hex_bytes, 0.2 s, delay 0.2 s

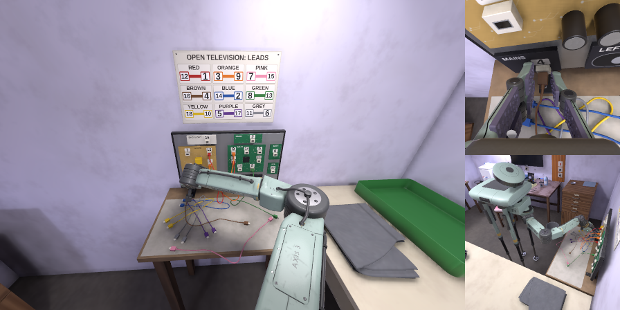R -198 478 618, -23 69 69, 97 24 8, 22. Base. Head -3 27. Camera 566, 0 45 89, 100 0 0

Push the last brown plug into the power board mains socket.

7A4802778800800800D0D800800800800800
